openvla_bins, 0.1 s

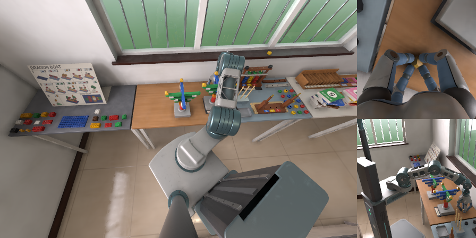R 302 -265 1028, 0 48 88, -98 -16 9, 21, tips 0 -20 157, 21 0 157, 0 20 157, -21 0 157. Base. Head -36 61. Camera 1529, 0 -48 -88

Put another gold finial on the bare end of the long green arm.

128 128 128 128 128 128 5 128 130 127 125 128 127 128 125 127 131 128 127 128 128 128 128 128
